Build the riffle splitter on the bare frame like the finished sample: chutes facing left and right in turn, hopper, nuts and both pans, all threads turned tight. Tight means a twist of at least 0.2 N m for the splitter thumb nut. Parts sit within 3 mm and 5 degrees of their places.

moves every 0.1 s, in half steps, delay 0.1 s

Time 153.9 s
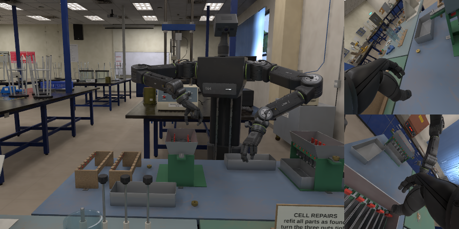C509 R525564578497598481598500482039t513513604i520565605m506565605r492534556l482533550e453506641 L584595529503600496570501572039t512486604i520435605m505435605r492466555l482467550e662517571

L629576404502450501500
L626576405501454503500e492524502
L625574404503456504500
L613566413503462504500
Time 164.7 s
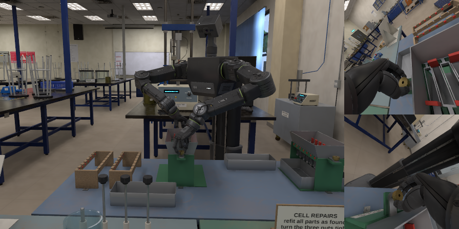C509 R513590640515598486568500573018t513524604i520556605m506553605r491536547l482535543e453516680 L509591548500600500589500545019t512477604i520446605m505446605r492464547l482465542e599515551

R501504503500526500500 L501502503500524500500
R501500503500544500500 L501500503500542500500
R501500503500558500500e482494547 L501500503500554500500
R501498503498568499500 L501498503500552500500e483472493
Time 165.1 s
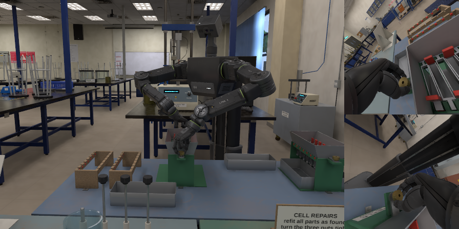C509 R513591640512598484580500561018t513524604i520556605m506553605r491536547l482535543e452517683 L509592548500600500595499530019t513477604i520447605m505446605r492464547l482465542e599514551

R501498503498570499500 L501498503499542502500
R501498503498562499500 L501498503499526502500
R503498504500548500500
R503498504500528500500
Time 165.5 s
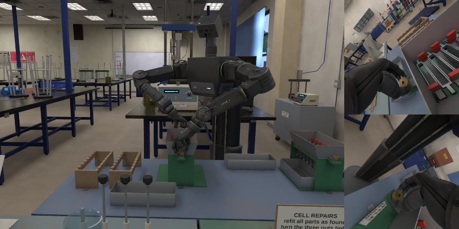C509 R513591640505598480597500526018t513524604i520556605m506553605r491536547l482535543e449516691 L509591548500600500600500508019t513478604i520447605m505446605r492464547l482465542e597510550

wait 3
Rt503513496i499492498m499495498 Lt500487497i499506498m500506498
Rt501504499i500497499m500498499 Lt500496499i500502499m500502499
Rt500499500i500501500m500501500 Lt500501500i500499500m500499500
Rt500499500i500502500m500502500 Lt500501500i500499500m500499500
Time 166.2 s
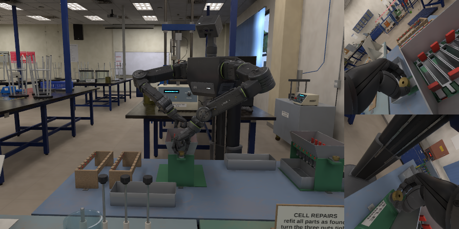C509 R513591640504598480598500518020t512522605i520557605m506553605r491536547l482535543e448515694 L509591548500600500600500507021t513479604i520446605m505445605r492464547l482465542e597510550

Rt500499500i500502500m500502500 Lt500501500i500498500m500498500
Rt500499500i500502500m500502500 Lt500501500
Ri500501500
Ri500499500
hold
Lt500499500i500498500m500499500r500501503l500501503
R500500504496502500500 L500498500
R498506521483502498500m500502500r500500501l500500501 L501498489l501502503
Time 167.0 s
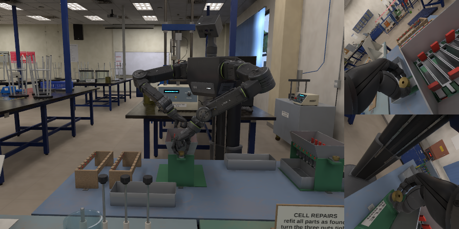C509 R513591640504598480598500518024t512521605i520558605m506556605r491536547l482535543e448515694 L509591548500600500600500507024t513480604i520443605m505443605r492464547l482465543e597510550

R494510536471500496500r500500503l500499503 L503498477r500500502l501502502
R484512539473500495500 L514496474l501501502
R478506524r500500502l501498502 L523496487498500499500r500500502l500500502
R486492479494500499500r500500501l501499501 L521498529r499500502l500500502
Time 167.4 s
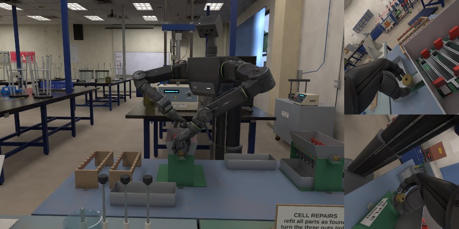C509 R512592643506595468599500517025t512521605i520558605m506559605r491535549l481535545e447517703 L510591544500600500600500507025t513480604i520442605m505442605r492465551l482467547e597509550

R504478438m500497499e501490448 L507500567
R530476441m499494499r500499501 L480502567i500506499r500500502l500500501
R544486474m499491498 L461502534i500508499
R535506528i498494499m500497499 L466500479i500502500m501506498
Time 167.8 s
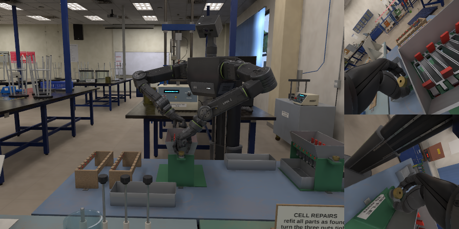C509 R512590638506594466598500517028t512521605i522563606m506560606r491535551l482534546e448516700 L511591551500600499600500507028t513480604i520441605m504437606r491465553l482467549e599510551

R511520565m500501500r500500502l500500501 L484498441m501502499r500501501l500500501e471486496
R475520559l500499502 L519496444i500499500e499480497
R457512534t508504500l500500501 L539496469t493495499m500499500e522486501
R467494478t508508499r500500501l500500501 L536498526t495493499
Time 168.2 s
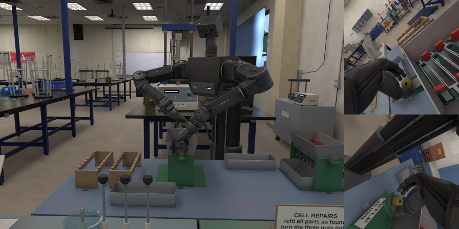C509 R514592643506594466598500517031t507514605i520558605m505558605r491534552l482533547e447517703 L508592545500600500600500507030t516485605i520442605m506443605r492466554l482467549e595509550

R493478437t502503499i500501500r500500501l500500501 L518498569t499498500m500499501r500500501
R527476442m500495499r500500501e506494435 L485500567
R544486474t499499501i499497500l501500501e505494448 L464502533i500506499
R535506528i499494499r500499501e498494495 L464502478i500502500m500506498
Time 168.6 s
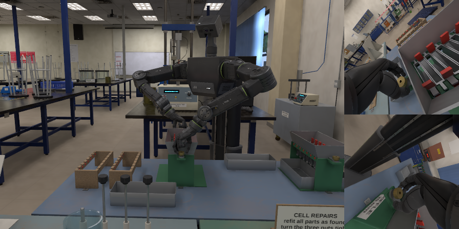C509 R512591638506594466598500517028t513521604i521563606m506560606r491534554l482533548e448516700 L511591551500600499600500507028t512479604i520441605m505437606r492466555l482467550e598509551

R510522562t499499500 L484500441m500502499
R475520559m499500500r500500501l500500501 L517496443
R457512534t506504499i500501500 L539496469i500499500
R468492478t507508499 L536498526t495493499
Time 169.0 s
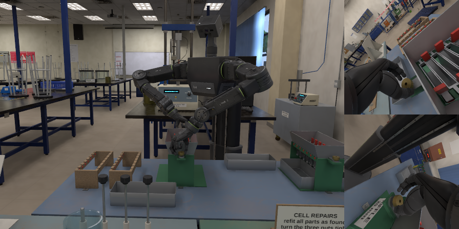C509 R514592643506594466598500517031t507514605i520557605m506558605r492534555l482533549e447516702 L508592545500600500600500507030t516485605i520443605m505442605r492466555l482467550e594508550

R493478437t502503500 L518500569t499498499
R525478441m500496499e506492435 L485500567i500503500
R544488474t499499501i499497500m500493499 L464502533t501501500i500506499
R535506528i498494500m500498500 L465500477i500502500m500506499
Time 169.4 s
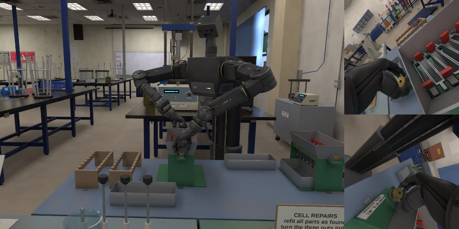C509 R512591638506594466598500518028t513521604i521563606m505559605r492534555l482533550e448516699 L511592551500600499600500507027t512479604i520440606m505437606r492466555l482467550e598509550

R511520565i500498500 L484500441m500502500
R475520559m500501500 L519496444m500500501
R457512534t507504500 L539496469t493494500m500499500e527484501
R467492478t507508499e499494497 L538498527t495493499
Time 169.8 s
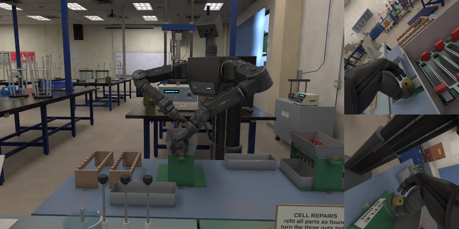C509 R514593643506594466598500517031t507514605i520558605m505558605r492534555l482533550e447516701 L508592545500600500600500507030t516485605i520442605m505442605r492466555l482467550e594509550

R493476437t502503499e503488447 L517498570t499498500
R525476441t500501500m500496499e506490435 L485500567
R544488474m499493498e506496451 L462502532i500506499
R535508528i498494499e502504496 L465500477m500506499
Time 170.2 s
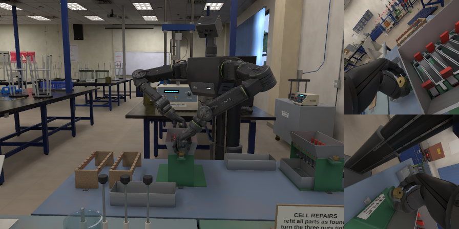C509 R512591638506594466598500518028t513521604i522563606m505560606r492534555l482533550e447514698 L511592551500600499600500507028t512479604i520441606m505437606r492466555l482467550e598508550

R511522565m500499500e496504537 L484498441m500502500
R477520560m500501500 L517496443
R457512534t507504500i500501500 L539496469i500499500
R467492478t508508499 L538500527t495493499
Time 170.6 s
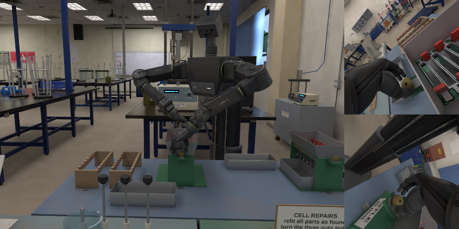C509 R514593643506594466598500517031t507514605i520558605m505558605r492534555l482533550e447514700 L508592545500600500600500507030t516485605i520442605m505442605r492466555l482467550e593507550

R493476437t502503499 L517500570t499498499
R527476442t500501500m500495499 L485500567i500503500
R543488475t499499501i499497500m500493499e505490448 L462502532t501501500i500506499
R534508530t499499500i499494499m500498500 L465500477
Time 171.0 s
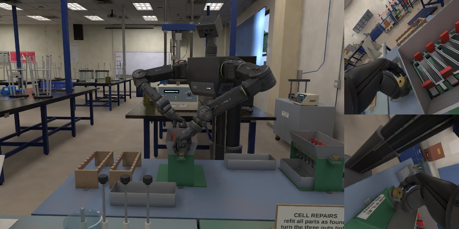C509 R512591638506594466598500517027t513522604i521563606m505560605r492534555l482533550e447514698 L511592551500600499600500507027t512479604i520440606m505437606r492466555l482467550e597508550

R513520564i500498500 L479498441
R499518561 L495496445i500499500
Rt507505500 L498496465t493494500
Rt509510500 Lt494490499
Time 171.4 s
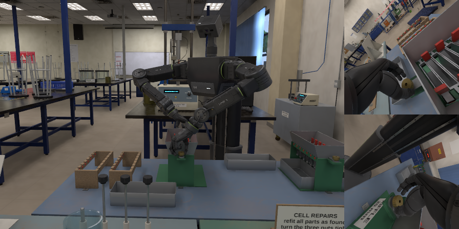C509 R515593643506594465599500517033t506512604i520558605m505558605r492534555l482533550e447514699 L507592545500600500600500507032t517487605i520443605m505442605r492466555l482467550e592507550

Rt506511499 Lt497493499
Rt503508499 Lt499496499
Rt501505499 Lt501500500
L503498504
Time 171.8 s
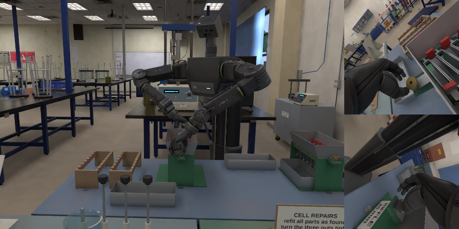C509 R515593645506594466599500517023t515522604i520558605m505558605r492534555l482533550e447514701 L506592543500600500600500507023t511478604i520442605m505442605r492466555l482467550e592507550

R496500503t499502500 L505498503t501502500
R478502502t498501500 L524498502
R460500494 L544498508t501501500
R470488463t498498500 L539498541
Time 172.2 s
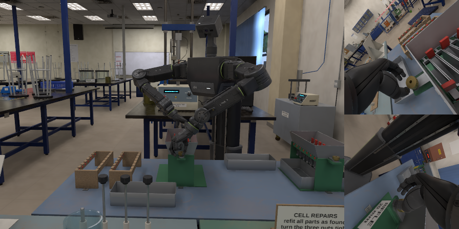C509 R514593645506594466598500517021t515524604i520558605m505558605r492534555l482533550e447514701 L507592543500600500600500507025t512479604i520442605m505442605r492466555l482467550e593507550

R494474435t498497501e505494453 L517500575
R525476441t499497501e507488433 L482500567i500503500
R541488474m499494498 L461502534i500507499
R534508530t500499500i498494499 L465500477i500502500m501506498
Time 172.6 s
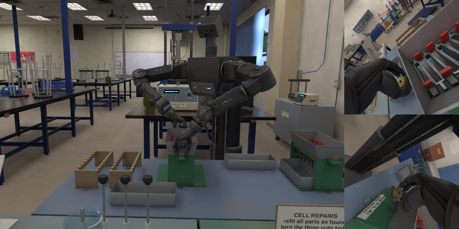C509 R512591638506594466598500518027t513521605i521563606m505559606r492534555l482533550e447513697 L511592551500600499600500507028t513480604i520440605m505437607r492466555l482467550e597508550

R511520565i499499500m501500500 L484498441m500502499e466482495
R477520560m500501501 L519496444m499500500e495476497
R459512535 L540496467m500499500e522486501
R467492478t507508499 L538498527t494493499
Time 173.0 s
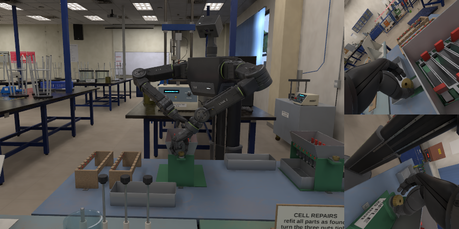C509 R514593643506594466598500517031t508514605i520558606m505558605r492534555l482533550e447513699 L508592545500600500600500507030t516485605i520442605m505443605r492466555l482467550e593507550

R493476437t502503500 L518500569t498498500
R527478442t500501500m500495499 L485502567t500499500
R544488474i499496499m500492498e506488446 L462502532i500506499
R535506528i499493499m500498499 L464500478t501500500m500506499
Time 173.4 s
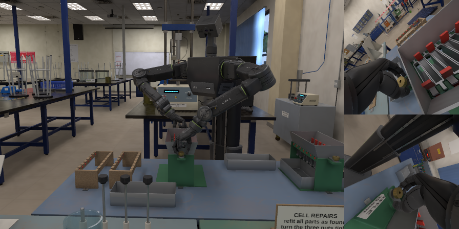C509 R512591638506594466598500518028t513521605i521563606m505560606r492534555l482533550e447513697 L511592551500600499600500507028t512479604i520441606m505437606r492466555l482467550e597508550

R509520564i500498500 L484498441m500502500
R477520560m500501500 L519496444i500499500e507490499
R459512535i500501500 L540496467e535498503
R468492478t507507499 L538498527t494493499
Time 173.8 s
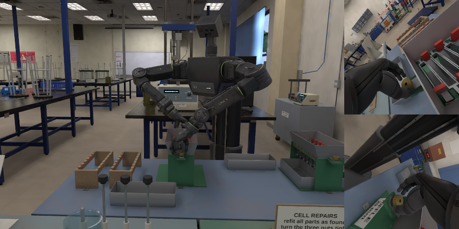C509 R514593643506594466598500517030t507515605i520557606m505558605r492534555l482533550e447512698 L508592545500600500600500507030t516485605i520442605m505442605r492466555l482467550e593506550

R493476437t502502500 L518500569t499498500
R525476441e507488436 L485500567i500504500
R544488474m499493498 L461502534i500507499
R534508530t499500500i499494499m500498500 L464500478i500502500m500506499
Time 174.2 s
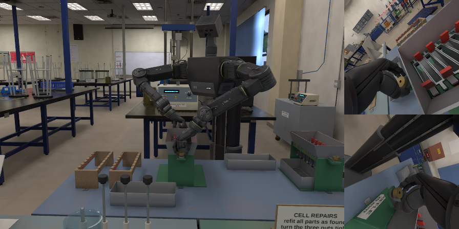C509 R512591638506594466598500518028t513521605i521563606m505560606r492534555l482533550e447512696 L511592551500600499600500507028t512479605i520440606m505437606r492466555l482467550e597508550

R511520565e497514539 L484498441m500502500
R475520559i500499500e492522573 L517496443m499500500
R457512534t507504500e495520563 L540496467t493495499m500499500
R467494478t508508499i500501500 L538498527t494493499
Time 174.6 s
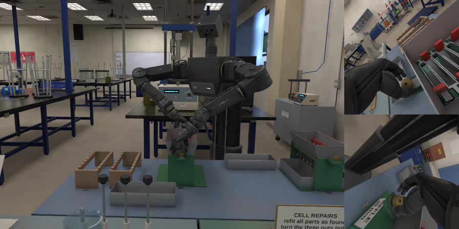C509 R514593643506594466598500517031t507514605i520557605m505558605r492534555l482533550e447513698 L508592545500600500600500507030t516485605i520442605m505443605r492466555l482467550e593507550

R493476437t502503500 L517500570t499498500
R527476442 L485502567
R544488474t499499500m499493497 L462502532i500506499
R535508528i499493499m500498499 L465500477m500506499
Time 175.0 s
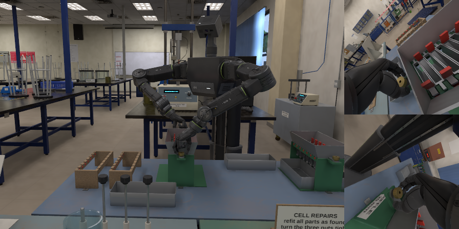C509 R512591638506594466598500518028t513521605i521563606m506559606r492534555l482533550e447514697 L511592551500600499600500507027t512479605i520441606m505437606r492466555l482467550e597509550

R509520564i500498500e495500534 L484498441i500500499m500502500e464478494
R474520561m500501501 L519496444i500499500
R457512534t506504500 L540496467t493495499
R469492477t507508500 L536498526t494493498
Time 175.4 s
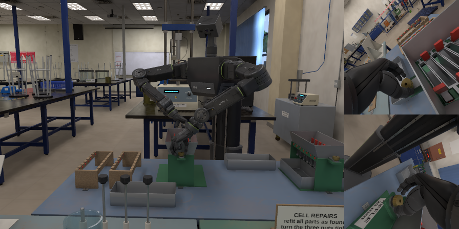C509 R514593643506594466598500517031t507514605i520558605m505558605r492534555l482533550e447513699 L508592545500600500600500507030t516485606i520442605m505442605r492466555l482467550e593507550

R494476435t502503500 L518500569t499498499
R527476442e507490436 L485500567
R543488475t499499500m499493498 L461502534i500507499
R534508530i498494499m500498499 L464500478i500502500m500506498
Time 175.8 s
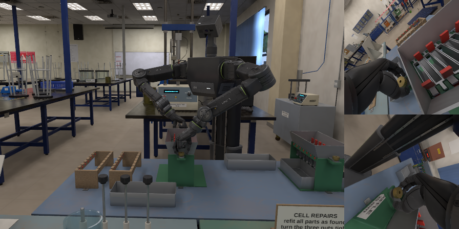C509 R512591637506594466598500518027t513521604i521563606m505560606r492534555l482533550e447513697 L511592551500600499600500507027t512479604i520440606m505437607r492466555l482467550e597508550

R509522564i500499500 L484498441m500502499
R477520560m500501500 L520496442t499500500m500500499e509492500
R458512536t506504500 L541496465t493495500m500499500
R464498494t507508500 L537498507t495493499
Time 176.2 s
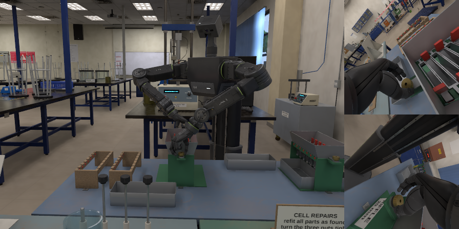C509 R514593643506594466598500517031t507514605i520558606m505558605r492534555l482533550e447513699 L508592545500600500600500507030t516485605i520442605m505443605r492466555l482467550e593507550

R485490469t502503500 L523500533t499498500
R497488467e500492475 L508500536
Rt499499500m499492499 Li500507499
Rm499491498 Li500509498
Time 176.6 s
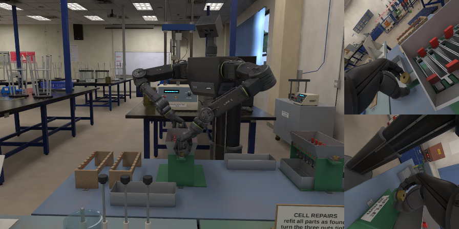C509 R510593641506594466598500518029t513521605i521561606m506565606r492534555l482533550e447513700 L512592547500600499600500507029t512479605i520435606m505440605r492466555l482467550e598508550

Ri498493499m500490498 Li500510498m501504500
Ri497491498m500490497 Li499510498m501505499
Ri497490498m500489497 Li499511498m501506499
Ri497489498 Lm500507499
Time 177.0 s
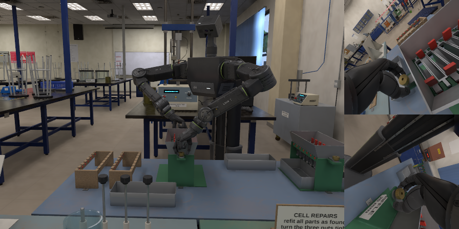C509 R511593640506594466598500517031t513520605i522564606m505563607r492534555l482533550e447512699 L512592548500600499600500507030t512480605i521437606m505437606r492466555l482467550e598508550

Ri497488497m500489496 Li498512498m500508499
Ri497487497m500488496 Li498512497m500509498
Ri498486497 Li498513497
R499492490i498485497m500488495 L507502517i498513497m500510497
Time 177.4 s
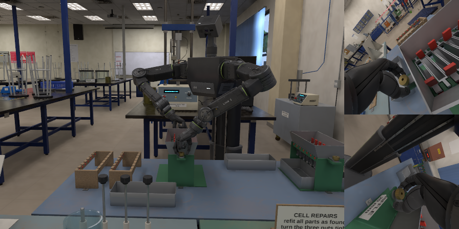C509 R511593640506594466598500517030t513520605i520564606m505561606r492534555l482533550e447513698 L512592548500600499600501507029t512480605i521438606m505438606r492466555l482467550e598508550

R501486473i498484497m500487495 L506502535i498514497m500510497
R513482468i498483496 L493502542m500511497
R534486484i498482496 L471502528i499510497m500513496
R538500518i498483496m500504502 L464500492i500499500m500513496
